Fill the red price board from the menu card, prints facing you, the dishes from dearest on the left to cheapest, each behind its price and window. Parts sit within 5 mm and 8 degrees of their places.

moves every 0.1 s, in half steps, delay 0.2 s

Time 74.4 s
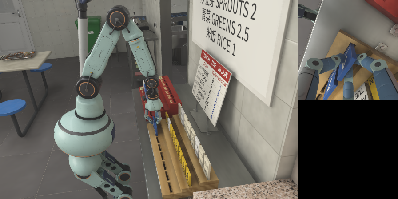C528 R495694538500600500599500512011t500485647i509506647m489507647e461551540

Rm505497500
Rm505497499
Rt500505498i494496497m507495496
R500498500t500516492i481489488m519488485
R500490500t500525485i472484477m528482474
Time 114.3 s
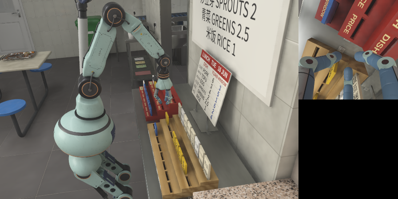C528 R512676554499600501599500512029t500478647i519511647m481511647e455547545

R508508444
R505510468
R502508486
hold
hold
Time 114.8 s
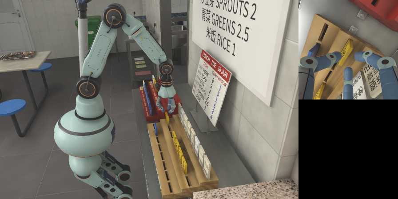C528 R514678541499600501599500512029t500478647i519511647m481511647e458549541

R500502500t500501500i499500500m501499500
R500512500t500505500i496498500m504497500
R500524500t500505500
R502536500t500505500i496497500m504498500
R502540500t500505500i496497500m505498500
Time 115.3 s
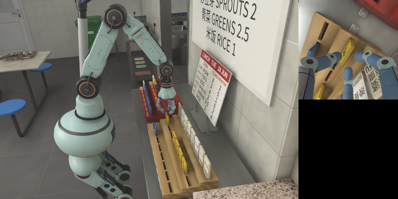C528 R514680540499600500599501512024t500480647i517510647m483510647e459550541

R500534500t500505500i496497500m504498500
R498526500t500505500i495498500m504497500
R500518500t500500499i499500500m504497500
R500510500i501500500m505497500
Rm505496500
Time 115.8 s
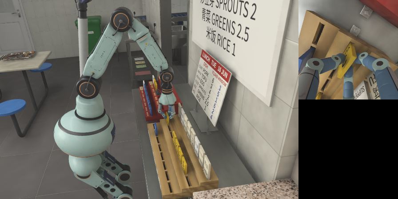C528 R514688540499600500599501512012t500486647i511508647m488507647e466553541

Rm505496499
Rt500504498i494496497m507495496
Rt500515493i480489488m519488486
Rt500525485i471483476m528482474
Rt500527482i473483476m529481472
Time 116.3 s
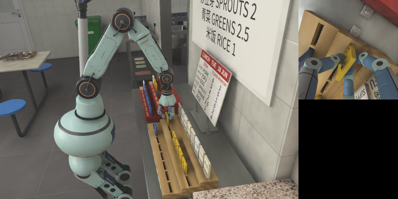C528 R514689540500600500599500512007t500485646i510506646m494505647e466554541

R500498500t500527483i473483476m528481473
R500488500t500526483i473483476
R500476500
R500458504m527480473
R498448512
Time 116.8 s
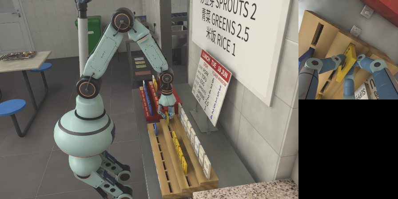C528 R514687540500600500599500512002t500487645i506505644m496505645e464552541

R493456538
R490472566
R491484586
R489488598
R488492602
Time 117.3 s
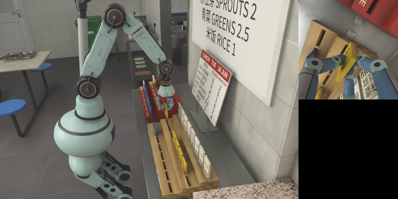C528 R512677550500600500599500512002t500487645i506505644m496505645e456548545

R488494602
R488496602m526479473
R486496605
R488496602
R488496602
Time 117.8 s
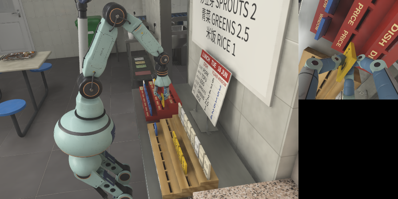C528 R509675578500600499599500512002t500487645i506505644m496505645e456549554

R488498602
R488498604
R487500600
R487502596t501526483m526478474
R489508582
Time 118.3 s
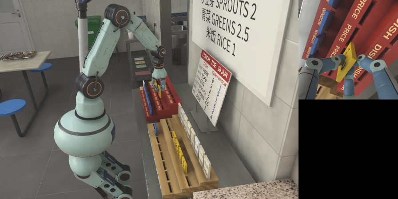C528 R506674606500600499599500512002t500487645i506505644m496505645e458553566

R492514566
R495516540
R499516516
R500510504
hold
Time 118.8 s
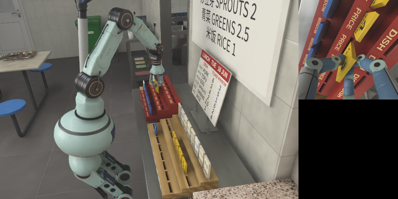C528 R504678623500600499599500512002t500487645i506505644m496504645e460558575

hold
hold
R500504498t501526483m525477474
R500510498
R500512498
R500510500
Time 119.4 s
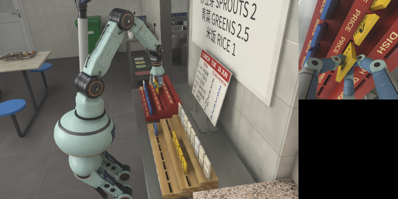C528 R504679623500600500599500512002t500487645i506505644m495504645e460558575

R500510500
R500512500
R500512500
R502510500t501526483m524477475
R500512500t501526483
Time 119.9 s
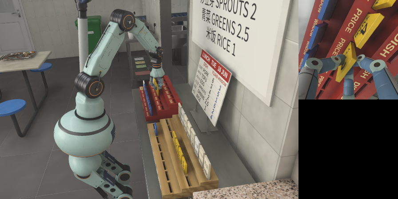C528 R504683623500600500599500512002t500487645i506505644m496504645e462560576

R500512500t501526483
R500512500t501527483
R500510500t501527483m524476475
R500508500t501527483
Rt501527482
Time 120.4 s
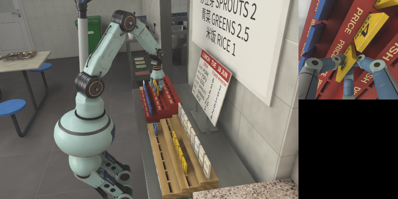C528 R504686623500600500599500512002t500487645i506505644m495504645e463561577

Rt501527482
Rt501527482
Rt501524485i476485479m524480477
R500502500t501512494i488492492m511490492
R500500500t500499500i501500500m499500500
R500498500t500497500i502501500m498501500
R500498500t500496500i503502500m496502500
R500488500t500492500i508504501m488506500
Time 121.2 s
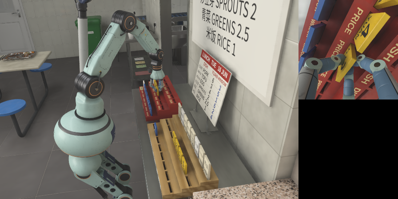C528 R504686623500600500599500512006t500485646i507506644m494505646e463561577

R500474500t500491500i509504501m488505500
R500456496t500496501i508504502m491504501
R502442488t500501501i506502502
R505446462
R510462430t500501500m499500500
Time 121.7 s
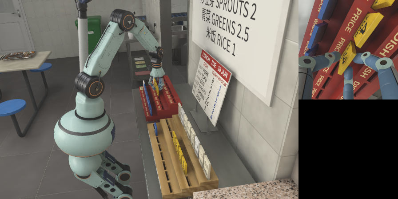C528 R504678623500600500599500512027t500476646i517510646m482511646e459557573

R513480404
R514492391
R514500387
R514502389
R512504390
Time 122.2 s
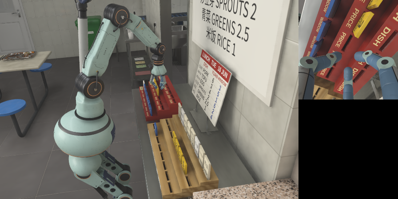C528 R507671600500600501599500512028t500478647i519511647m481511647e455550559

R514506389
R514506389
R514504389
R514504389
R514504387
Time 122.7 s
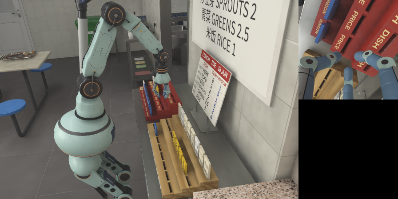C528 R511673567500600501599500512028t500478647i519511647m481511647e453547549

R514506387
R514506387
R514504389
R514504389
R514506389
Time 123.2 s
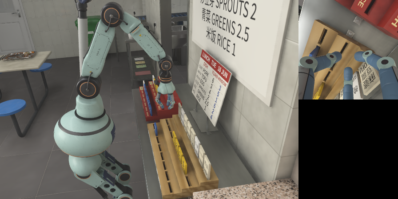C528 R514674540500600501599500512028t500478647i519511647m481511647e455547540

R516506387
R514506387
R514506389
R513508402
R511510414
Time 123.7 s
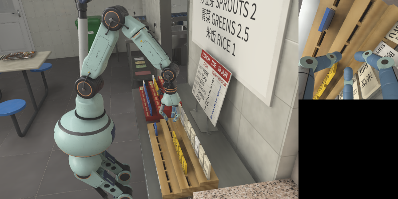C528 R518675507500600501599500512028t500478647i519511647m481511647e461551529

R510512440
R505514468
R502510488
R502504496498500498500
hold
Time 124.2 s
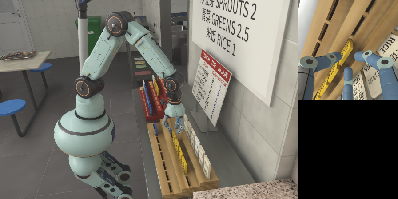C528 R519678493499600501599501512028t500478647i519511647m481511647e465555522

hold
R500510502t500502500i497499500m502499500
R500524504t500505500i495497500m504498500
R500534502t500505500m504498500
R500538500t500505500i495497500m504497500
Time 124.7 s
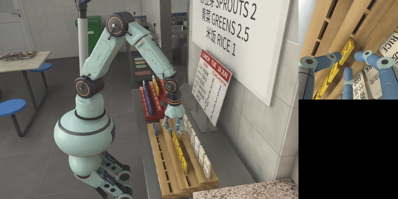C528 R520681493500600500599500512024t500480647i517510647m482510647e466556522

R500534500t500505500i495497500m504497500
R498526502t500505500i495497500m504497500
R500516500t500503500i495497500m505498500
R500510500t500499500i500500499m505497500
Rt500499499i501500499m505497499
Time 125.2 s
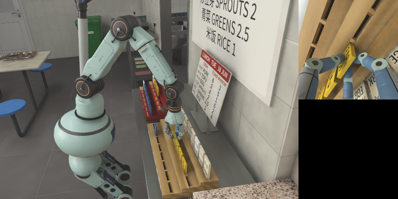C528 R519688493500600500599500512012t500486647i511507647m487507647e470559520

Rm505496499
Rm505496499
hold
Rt500507497i493496496m507495495
Rt500517491i480488487m519488485
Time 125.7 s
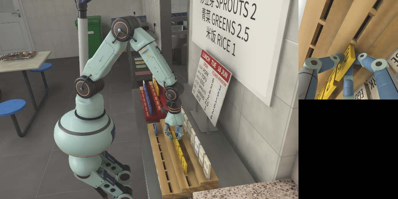C528 R519689493500600500599500512009t500483647i511507646m493505647e470559520

R500498500t500526484i471483476m529482473
R500486500t500527483i472483474m530481471
R500472500i473484475m529482472
R498456506
R499446516
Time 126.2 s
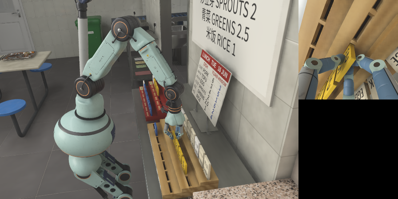C528 R520687493500600500599500512002t500486645i506504644m496504645e469558521

R494456546
R491472576
R489484598
R488490606
R486494611
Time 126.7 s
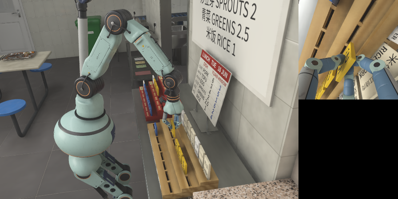C528 R518676505500600500599500512002t500487645i506504644m496504645e461551530

R486496611
R488498610
R488498610
R486500609
R486500609
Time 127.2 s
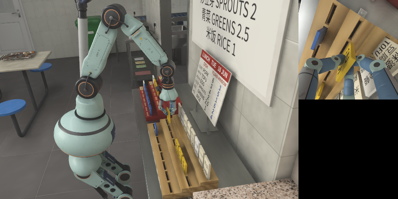C528 R515675535500600499599500512002t500487645i506504644m496504645e456548540

R488498608
R488498608
R486498611
R486500611
R488500610
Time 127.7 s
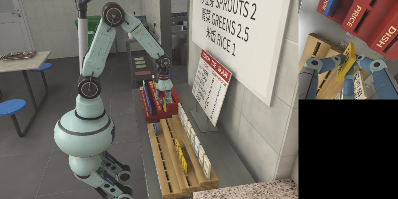C528 R511675564500600499599500512002t500487645i506504644m496504645e454548549

R488500608
R488502608
R488504606
R489508592
R491512574
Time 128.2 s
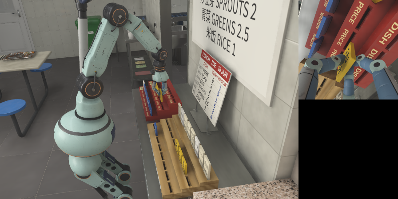C528 R507675594500600499599500512002t500487645i506504644m496504645e457551561

R496514544
R499516522
R500510508
hold
R500500498502500500500
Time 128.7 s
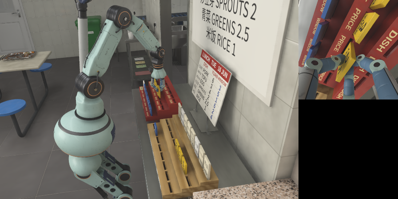C528 R506678608500600499599500512002t500487645i506504644m496504645e459554567

hold
hold
hold
R500504500
R500508500
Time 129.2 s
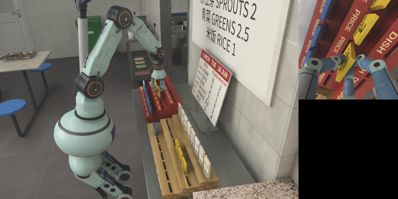C528 R506679608500600500599500512002t500487645i506504644m496504645e459554567

R500512500
R500512500
R500512498
R500512498
R500512500
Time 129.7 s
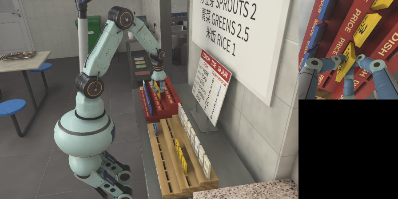C528 R506681607500600500599500512002t500487645i506504644m496504645e460555568

R500510502
R500510500
R500510500
R500512500
R500510500
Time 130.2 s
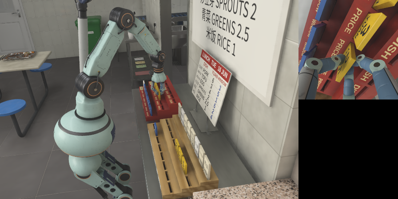C528 R506684607500600500599500512002t500487645i506504644m496504645e462557569

hold
hold
Rt500522487i476485480m526483477
R502498500t500510495i489493493m512492492
Rt500499500i501500500m499500500
R500494500t500497500i502501500m498501500
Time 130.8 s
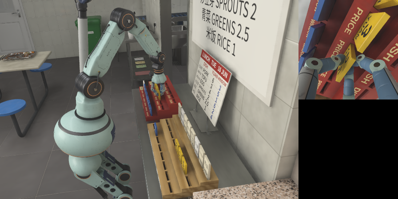C528 R506686607500600500599500512002t500486645i506505644m496504645e462557569

R500482500t500496500i504502500m496502500
R500468500t500492500i509505501m488506500
R500452494t500492500i509505501
R501442484t500497501i508504502m491504501
R506450452
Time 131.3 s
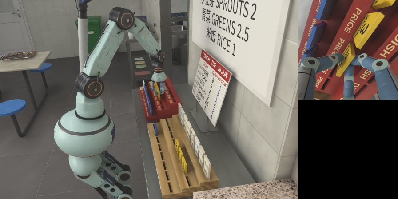C528 R506680607500600500599500512019t500478646i513508645m488508646e459554567

R509468420t500502500i503501501
R513486400m498500500
R514494391m499500500
R514500389
R514504387
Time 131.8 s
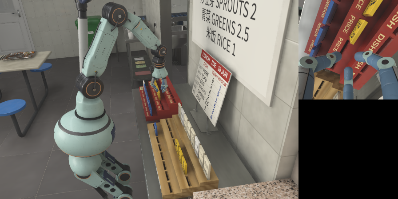C528 R508671589500600501599500512028t500478646i519511647m481511647e453548555

R514506387
R514506387
R514504387
R514504389
R514506389
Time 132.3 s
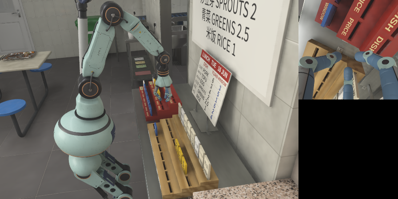C528 R512672558500600501599500512029t500478646i519511647m481511647e453546545

R514506389
R514506387496500500500
R514506387
R514506387
R514504387
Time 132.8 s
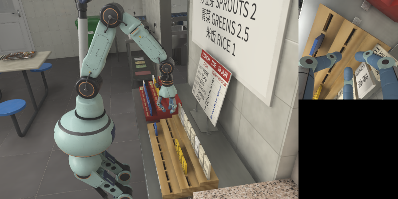C528 R515673528500600501599500512029t500478646i519511647m481511647e456548536

R516504387
R516506387
R514508389
R514508389
R513508404
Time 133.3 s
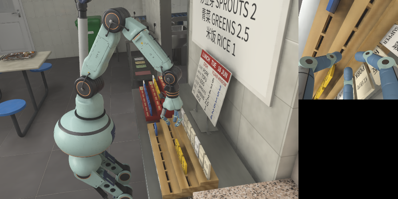C528 R519675498500600501599500512029t500478646i519511647m481511647e463553524

R509510422
R506512450
R505512476
R502508492
hold
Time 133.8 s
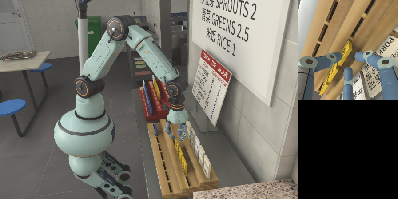C528 R521677477500600501599500512029t500478646i519511647m481511647e467558515

hold
R500500500
R500502500t500504500i496497500m504497500
R500512500
R500524502t500504500i496497500m505497500
R500534502t500504500i495497500m505498500
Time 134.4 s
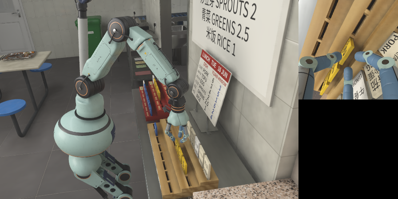C528 R522678477500600500599500512025t500480646i518510647m482510647e468559515

R500538500t500504500i495498500m505498500
R500534500t500504500i495498500m505497500
R500526500t500504500i495497500m505497500
R498518500t500499500i495497500m505497500
R500510500i500499500m505496500
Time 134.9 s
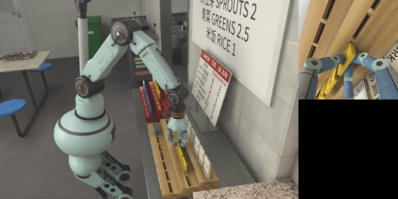C528 R522687477500600500599500512011t500485647i511507647m489507647e472563513

Rt500502499i499498499m504497499
R500502500t500513494i487491491m513491490
Rt500523488i475485480m524485479
Rt500529482i468481471m531481469
Ri470482472m530481471
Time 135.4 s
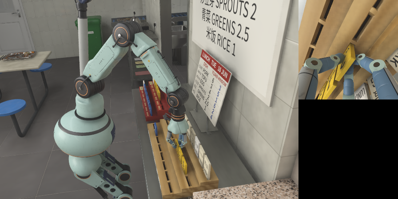C528 R521689477500600500599500512004t500485646i507504646m495504646e472563512

hold
R500498500
R500486500i470481472
R500472500
R500454506
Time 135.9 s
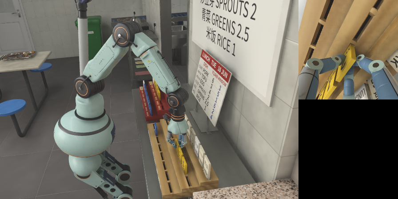C528 R521689477500600500599500512002t500487646i506505645m496505646e472563513

R499446516
R494456546
R491472578
R489484598
R488490606
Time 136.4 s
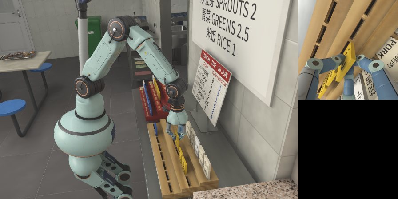C528 R521678484500600500599500512002t500487646i506505645m496505646e465555520

R486494609
R486496609
R486498611
R486498611
R486498609
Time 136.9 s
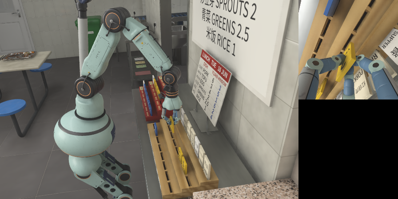C528 R517675513500600499599500512002t500487646i506505645m496505646e459549533

R488498610
R488498608
R486498611
R486498609
R488498610
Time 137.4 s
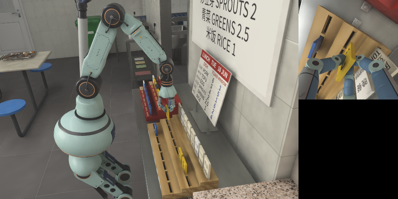C528 R513675542500600499599500512002t500487646i506505645m496505646e455547543

R488498608
R488500608
R488502608
R488504608
R489508594
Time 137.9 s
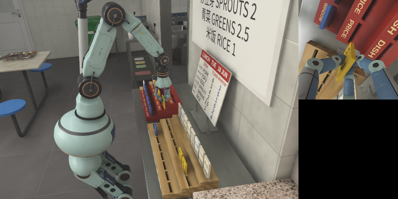C528 R510675572500600499599500512002t500487646i506505645m496505646e455548552

R491512574
R496514544
R499516522
R500510508
R500504502502500500500
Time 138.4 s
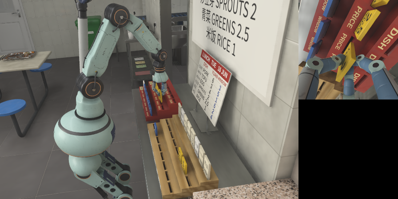C528 R507677591500600499599500512002t500487646i506505645m496505646e458551559

hold
hold
hold
R500504498
R500508498
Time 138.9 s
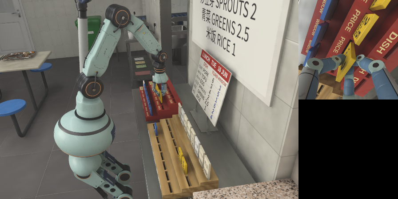C528 R507678592500600500599500512002t500487646i506505645m496505646e458551560

R500510500
R500512500
R498512500
R500512500
R500512500
